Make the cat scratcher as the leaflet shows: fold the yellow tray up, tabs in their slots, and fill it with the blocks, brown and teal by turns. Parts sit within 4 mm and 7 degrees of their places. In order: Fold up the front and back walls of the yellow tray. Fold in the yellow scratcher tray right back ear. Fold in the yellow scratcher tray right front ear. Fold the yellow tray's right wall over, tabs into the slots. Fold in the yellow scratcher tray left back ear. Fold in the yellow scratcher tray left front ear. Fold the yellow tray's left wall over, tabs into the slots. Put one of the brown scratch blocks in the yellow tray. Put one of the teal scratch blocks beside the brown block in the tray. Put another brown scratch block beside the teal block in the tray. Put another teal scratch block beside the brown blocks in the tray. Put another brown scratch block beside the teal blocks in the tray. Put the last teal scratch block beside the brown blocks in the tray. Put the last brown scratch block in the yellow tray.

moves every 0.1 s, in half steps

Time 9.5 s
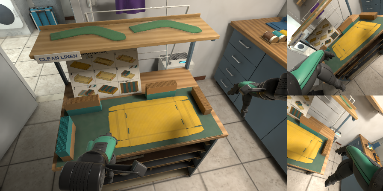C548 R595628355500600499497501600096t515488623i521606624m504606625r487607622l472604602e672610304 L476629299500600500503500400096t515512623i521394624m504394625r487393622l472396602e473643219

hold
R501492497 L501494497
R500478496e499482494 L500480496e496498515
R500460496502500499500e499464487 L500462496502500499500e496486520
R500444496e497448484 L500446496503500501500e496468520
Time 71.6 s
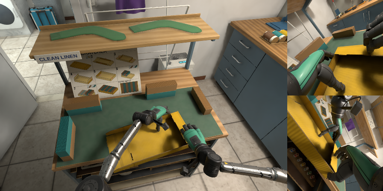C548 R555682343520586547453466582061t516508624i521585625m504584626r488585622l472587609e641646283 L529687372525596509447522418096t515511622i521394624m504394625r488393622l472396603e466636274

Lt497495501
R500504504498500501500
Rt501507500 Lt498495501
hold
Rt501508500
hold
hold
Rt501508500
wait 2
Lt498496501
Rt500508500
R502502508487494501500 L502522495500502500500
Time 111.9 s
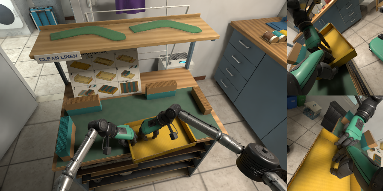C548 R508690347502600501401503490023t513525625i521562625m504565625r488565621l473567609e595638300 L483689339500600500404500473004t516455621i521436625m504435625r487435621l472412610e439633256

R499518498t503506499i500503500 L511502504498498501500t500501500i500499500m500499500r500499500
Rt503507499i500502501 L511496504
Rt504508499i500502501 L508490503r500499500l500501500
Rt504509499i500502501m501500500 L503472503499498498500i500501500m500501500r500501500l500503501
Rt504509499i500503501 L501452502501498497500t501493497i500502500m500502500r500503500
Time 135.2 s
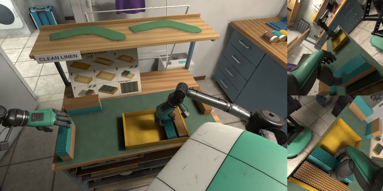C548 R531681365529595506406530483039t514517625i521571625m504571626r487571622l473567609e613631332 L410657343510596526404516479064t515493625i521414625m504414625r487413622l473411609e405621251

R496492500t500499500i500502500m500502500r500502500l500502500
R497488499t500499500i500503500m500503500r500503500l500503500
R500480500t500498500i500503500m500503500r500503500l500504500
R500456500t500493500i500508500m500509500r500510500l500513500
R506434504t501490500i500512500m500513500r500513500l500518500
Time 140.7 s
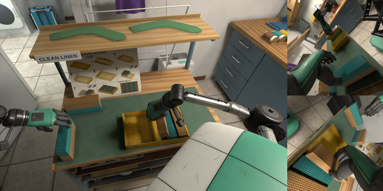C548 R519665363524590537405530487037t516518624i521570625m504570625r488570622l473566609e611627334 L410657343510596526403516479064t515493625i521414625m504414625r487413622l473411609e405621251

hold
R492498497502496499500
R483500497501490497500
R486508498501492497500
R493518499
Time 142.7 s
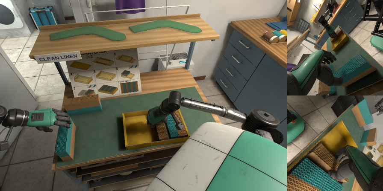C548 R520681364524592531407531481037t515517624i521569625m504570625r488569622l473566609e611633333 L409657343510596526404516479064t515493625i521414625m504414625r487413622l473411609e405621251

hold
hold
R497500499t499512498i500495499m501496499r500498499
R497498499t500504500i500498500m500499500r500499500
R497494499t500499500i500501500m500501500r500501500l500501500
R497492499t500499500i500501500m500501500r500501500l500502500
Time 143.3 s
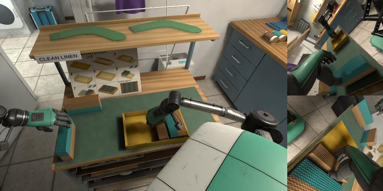C548 R520680363525592531407531481040t515516625i521571625m504571625r488570622l473567609e610633333 L410657343510596526404516479064t515493625i521414625m504414625r487413622l473411609e405621251

R497488499t500499500i500502500m500502500r500502500l500503500
R497480499t500498500i500503500m500503500r500503500l500503500
R499454498t500495500i500507500m500507500r500507500l500507500e499478507
R507434501499500503500t500491500i500512500m500513500r500513500l500517500e507470506
R547448507490500511500i500512500m500512500r500513500l500517500
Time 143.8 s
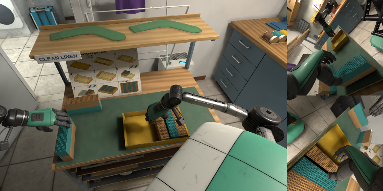C548 R520670364523592530406530481058t515509625i521581625m504581625r487581622l472581610e610629334 L409657343510596526404516479064t515493625i521414625m504414625r487413622l473411609e405621251

R593480514480502524500t500497500
R635500521472504535500
R659504525468504541500l500501500
R665508527467506542500
R655514525468506541500
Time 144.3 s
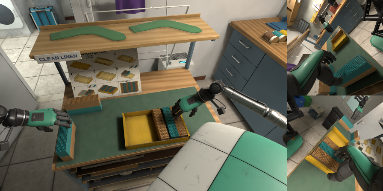C548 R551670367496600509402498481064t515507625i521586625m504586625r487587622l472589609e637625315 L410656343510596527403516479064t515493625i521414625m504414625r487413622l473411609e405621251

R615530520477504531500
R573544515486502517500
R532536507493500508500
R512516501
hold
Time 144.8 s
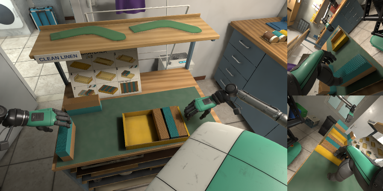C548 R568677370479598497403479484064t515507625i521586625m504586625r487587622l472589609e642624308 L410657343510596526404516479064t515493625i521414625m504414625r487413622l473411609e405621250

R499500498
hold
R498506501 L500518500t500496500i500505500m500505500r500505500l500506500
R498516501 L500552500
R497524499 L500566500t500496500i500505500m500505500r500505500l500505500
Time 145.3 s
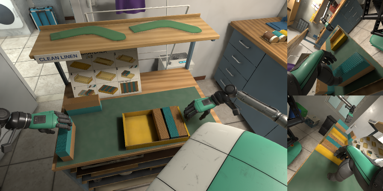C548 R567679370480598497403480484064t515507625i521586625m504586625r487587622l472589609e642624308 L410663343510596526404516479056t515490625i521418625m504418626r487418622l473417609e405622250

R497526499 L500552500501500502500t500496500i500505500m500505500r500505500l500505500
R496524500500502500500 L500526500t500496500i500505500m500505500r500505500l500506500
R495526498 L499512498t500496500i500505500m500505500r500505500l500505500
R497520497e496502506 Lt500496500i500505500m500505500r500505500l500505500
R499512498e498498505 Lt500496500i500505500m500505500r500506500l500505500
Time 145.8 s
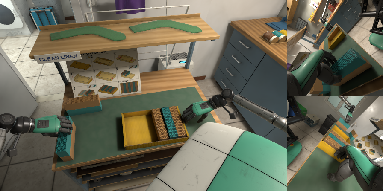C548 R566685369480598497403480485064t515507625i521586625m504586625r487587622l472589609e641626308 L409669343509596527403515479043t515484625i521426625m504425626r487425622l473425609e405625250

R501502502500500500500 L500500500t500496500i500505500m500505500r500506500l500505500
Lt500495500i500505500m500506500r500506500l500505500
Lt500498500i500501500m500501500r500505500
Rm500501500 L500500500t501492498i500502499m500501499r500502499
L500490500t501486498i500505499m500502499r500502499
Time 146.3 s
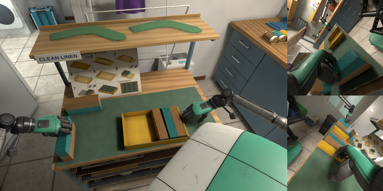C548 R567685370480598497403479485064t515507625i521586625m504586625r487587622l472589609e641626309 L409668343509596527403515479039t515483625i521429625m504428626r487430622l473431609e405625250

L500470500t501483497i500507499m500503499
L521460503501502497500t500485497
L558472511502502495500t500484497i500510498m500507498l500502500
Rm501502500 L602488521504502494500e499500494
L641496529507502490500e501504497
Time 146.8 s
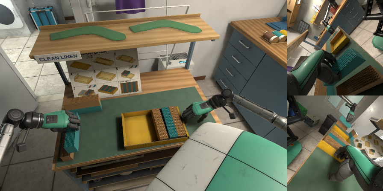C548 R566685370480598497403480485064t515507625i521586625m504586625r487587622l472589609e641626309 L420663345512595528404518481037t516481624i521428626m504428626r487431621l473432609e405624249

L660498532508502488500e504510509
R499500498 L662500531505502487500e507518521
Rm500501500 L655500530506502489500e511522534
L648500529508504488500e515522542
L643500529508504488500
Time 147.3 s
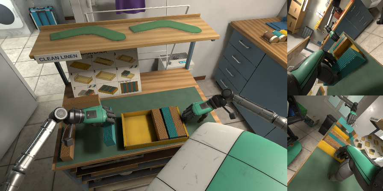C548 R566685370480598497403479485064t515507625i521586625m505587625r487587622l472589609e641626309 L464662353524592533406530485037t516481624i521429626m504428626r487432621l473433609e407628255

Rm499501500 L639500528506502489500
L633502526507502490500t499485497
L624502524507502490500e529520553
L614504522505500491500e531516552
L607506521505500491500e532516551
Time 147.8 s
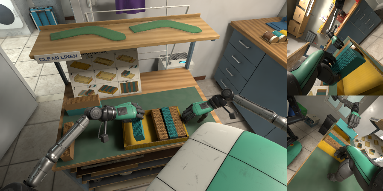C548 R566685370480598497403480485064t515507625i521586625m504587625r487587622l472589609e641625309 L496663359531588535408538487037t515481624i521429626m504428626r487432621l473433609e414633269

Rm500500501 L600508520506502493500e536516549
L591508520506502493500e537516547
L569506516
L536506507
Rm500500499
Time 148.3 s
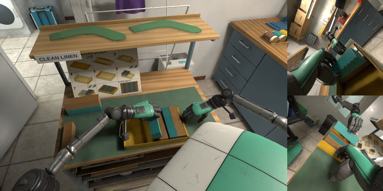C548 R566685370480598497403479485064t515507625i521586625m504587626r487587622l472589609e641625309 L513664362535586537410541489037t515481624i521429626m504428626r487432621l473433609e422636279

hold
L497498499501500497500
hold
hold
L484496494507498506500
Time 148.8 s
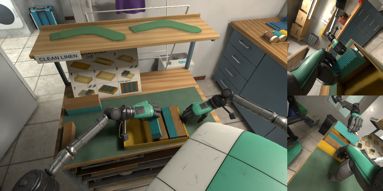C548 R566685370480598497403480485064t515507625i521586625m504586625r487587622l472589609e641625309 L513664362536585538410542490037t515481624i521429626m504428626r487432621l473433609e422637278

L471496489513496509500
L475504489512498508500
L490516493
L499526498
L500528500
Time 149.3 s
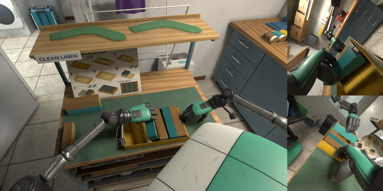C548 R566685370480598497403479485064t515507625i521586625m504586625r487587622l472589609e641625309 L509667361532584544408539491037t515481624i521429626m504428626r487432621l473433609e419637274

L501520493
L501510488498500501500
L500512496491500500500
L500522504486500498500
L500534509486500498500
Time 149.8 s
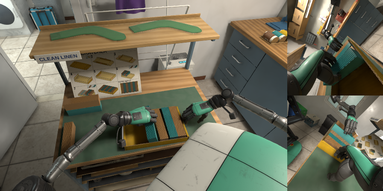C548 R566685369480598497403480485064t515507625i521586625m504586625r487587622l472589609e641625309 L509672360532586538409539489037t515481624i521429626m504428626r487432621l473433609e420639274

L502538508e510510508
L511530504
L519516502
L520506504
L517504503
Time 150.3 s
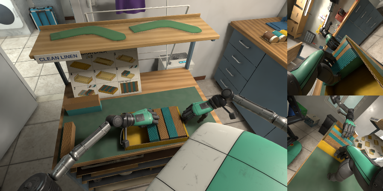C548 R566685369480598497403480485064t515507625i521586625m504586625r487587622l472589609e641625309 L512678361532587537409539488037t515481624i521429626m504428626r487432621l473433609e423641277

L507504501
L502506499
hold
L499500498
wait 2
L500500500
Lt500492499i499505499m500504499r501500500
L498496501t501500500i500501500m500501500r500501500
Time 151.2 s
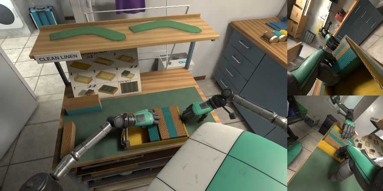C548 R566685370480598497403480485064t515507625i521586625m504586625r487587622l472589609e641626309 L512679361532587537409539488037t515481624i521429626m504428626r487432621l473433609e423642277

L497494499t500501500i500499500m500499500r500499500l500499500
L497492499t500501500i500498500m500498500r500498500l500498500
L497490497t500501500i500497500m500497500r500496500l500497500
L497486499t500502500i500497500m500497500r500496500l500496500
L496474500499498498500t500507500i500491500m500492500r500488500l500487500
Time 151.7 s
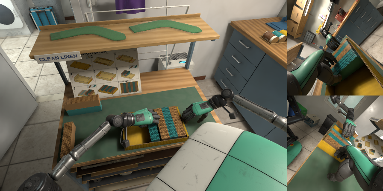C548 R566685370480598497403480485064t515507625i521586625m504586625r487587622l472589609e641626309 L512677361532587537409539488043t515484625i521425626m504425626r487428621l473430609e422641277

L493458503499496498500t500510500i500488500m500488500r500487500l500482500
L462450513495482498500t500507500r500488500
L416458528488460497500e461454474
L376470542485442496500m500499500l500498500
L363474546482434495500
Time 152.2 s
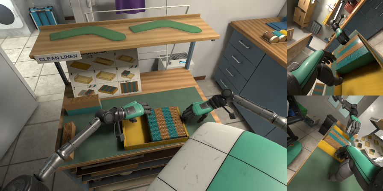C548 R566685370480598497403479485064t515507625i521586625m504586625r487587622l472589609e641626309 L497668367525589538416539464064t515493625i521414626m504413626r487414621l472411609e416633272

L365478547482436495500
L372478546484438494500
L373480545484438494500
L372480546482438495500
L373484545483438497500e497474503
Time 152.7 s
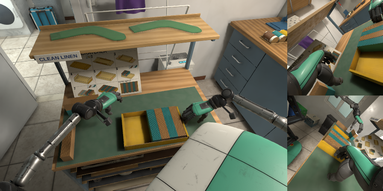C548 R566685370480598497403480485064t515507625i521586625m504586625r487587622l472589609e641626309 L467663377512593534446535424064t515493625i521414626m504413626r487413621l472411609e411625267

L373484545485438496500e501476513
L381486542485442496500e507482519
L391492537485448496500e511490524
L404494536488454497500e513488529
L411496532488458497500
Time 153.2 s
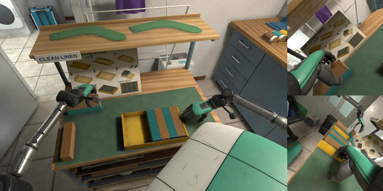C548 R566685370480598497403480485064t515507625i521586625m504586625r487587622l472589609e641625309 L434660389500597523494523403064t515493625i521414626m504413626r487413621l472411609e412621272

L421498530488462497500
L430498526490464498500
L449500519493474499500
L476500509
L495500503498496501500
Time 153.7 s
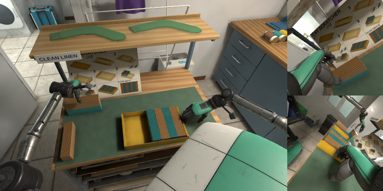C548 R566685370480598497403480485064t515507625i521586625m504586625r487587622l472589609e641626309 L418659395498599515519516403064t515493625i521414626m504413626r487413621l472411609e417619279

hold
hold
L501528497501502502500t500498500i500502500m500503500r500503500l500501500
L501552497t500496500i500504500m500505500r500505500l500504500
L498554496t500496500m500505499r500505500
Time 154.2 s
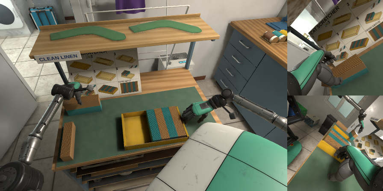C548 R566685370480598497403480485064t515507625i521586625m504586625r487587622l472589609e641626309 L418663395496599515519516403062t515492625i521415626m504415626r487415621l472412609e417621278

L497534499t500496500i500504500m500506499r500505500l500504500
L500518500t500496500i500505500m500506500r500505500l500504500
L502510499500502500500t500496500m500505500r500505500l500504500
Lt500496500i500505500m500505500r500505500l500504500
Lt500496500i500505500m500505500r500505500l500504500
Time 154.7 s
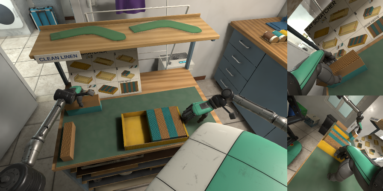C548 R566685370480598497403480485064t515507625i521586625m504586625r487587622l472589609e641626309 L418670394497599515518516403047t515485625i521422626m504424625r488424622l472420609e417623278

Lt500496500i500506500m500505500r500505500l500504500
Lt500495500i500506500m500505500r500505500l500504500
L500498500t499500500i500506500m500501500r500505500l500504500
L500496500i500506500r500499500l500504500
L502478499t500493499i500503499m500502499r500501500l500508500
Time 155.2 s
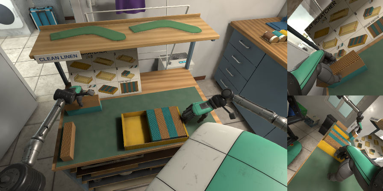C548 R566685370480598497403480485064t515507625i521586625m504586625r487587622l472589609e641626309 L418669394497599515518516403040t515485625i521430626m504429626r487429622l472426609e417623278

L507462497502504499500t501486498i500503499m500503499
L536462483506522499500t502481497i500506498m500504499r500502499e483486477
L574480466508544498500t501483497r500503499
L615492449512566497500i499509498m500506499
L641500439515582495500r500502500
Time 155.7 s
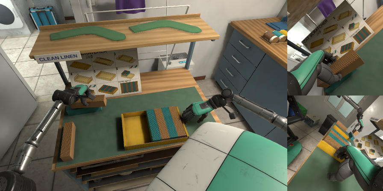C548 R566685370480598497403480485064t515507625i521586625m504586625r487587622l472589609e641625309 L432663389503598521492521402037t516482625i521429626m504429625r487429621l472432609e413622272

L645500437515584495500
L638500441515580493500
L631502446513576494500
L628502448513574494500e511530510
L622502450513572494500e518530520
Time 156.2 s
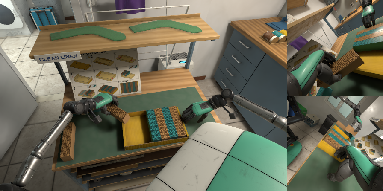C548 R566685369480598497403480485064t515507625i521586625m504586625r487587622l472589609e641625309 L466663374522594524435533432037t516482625i520429625m504430626r487429622l472433609e412629267

L617502453513568494500e523532527
L610504456511562495500e530532532
L602506457511558495500t499484497r501503499l500501500e532530536
L592508462508554494500e536526539
R500500500 L582510467506548495500
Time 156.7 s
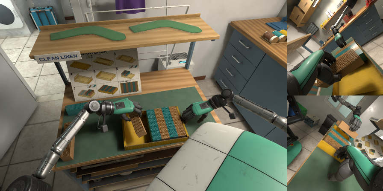C548 R566685369480598497403480485064t515507625i521586625m504586625r487587622l472589609e641626309 L494665362537591518411540477037t516482625i520430625m504430626r488430621l472433609e419636275

L551506481505530497500
L521502493t498484497r500501500
hold
hold
hold
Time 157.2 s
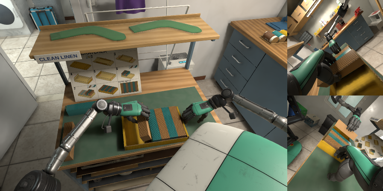C548 R566685370480598497403480485064t515507625i521586625m504586625r487587622l472589609e641626309 L500665359540590515410542490037t515482625i520430625m504430626r488429622l472433609e422638278

L501512502507500501500
L503522501512500503500
L502530499511500504500
L501528497
L501522493
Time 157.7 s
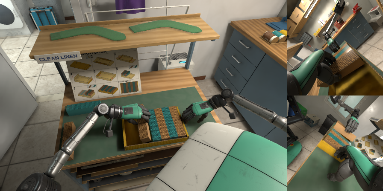C548 R566685370480598497403480485064t515507625i521586625m504586625r487587622l472589609e641626309 L501671360539590520409541493037t515482625i520430625m504430626r488429622l472433609e422640277

L502512490
L500512496493500499500
L500522504483500497500
L500534509
L501540506493500499500
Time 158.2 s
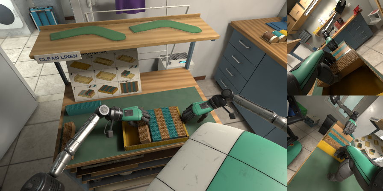C548 R566685370480598497403480485064t515507625i521586625m504586625r487587622l472589609e641626309 L501676359540591514410541490037t515482625i520430625m504430626r488429622l472433609e424642278

L506532504
L510518502
L507510501
L502508499500500500500e499496503
hold
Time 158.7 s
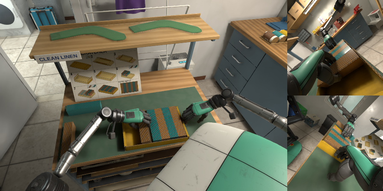C548 R566685369480598497403480485064t515507625i521586625m504586625r487587622l472589609e641625309 L502681360540591513410541489037t515482625i520430625m504430626r488429622l472433609e426644279

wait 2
L497504499t500492499i500504499m500503499
L497502499t499500500i500501500m500501500r500501500
L497500499t500501500i500499500m500499500r500499500l500499500
L496496500t500502500i500499500m500498500r500498500l500498500
L496490500t500502500i500498500m500498500r500497500l500497500
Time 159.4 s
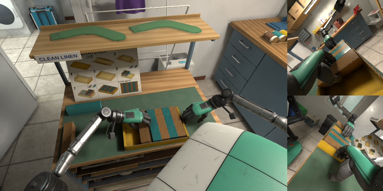C548 R566685370480598497403480485064t515507625i521586625m504586625r487587622l472589609e641626309 L502681360540591513409541489041t515484625i520428626m503428626r488427622l472433609e425643278

L497482499t500503500i500497500m500497500r500497500l500496500
L497462499t500507500i500491500m500491500r500491500l500488500
L488446503498494501500t500510500i500487500m500487500r500487500l500483500
L451454518495472503500t500506500l501486500
L407478537491448504500r500495499
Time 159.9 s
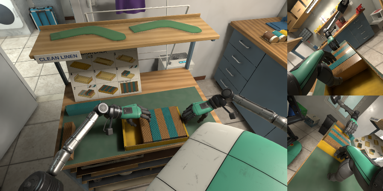C548 R566685370480598497403479485064t515507625i521586625m504586625r487587622l472589609e641626309 L498672361538591514410540482063t514493625i520415626m503415626r487414622l472414610e422640277

L368492552486426504500l500497499e451464450
L349496559485416505500e454454453
L350496561485414507500
L360498558487420506500l500499500
L367498555487422506500
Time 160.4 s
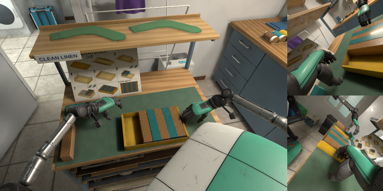C548 R566685370480598497403480485064t515507625i521586625m504586625r487587622l472589609e641625309 L462671376521595523442531425064t514493625i520413626m503413626r487413621l472411609e413630268

L369500554487424506500
L376500551487430506500
L389502547489436505500
L400502542492442506500
L410506539492448506500e517486536
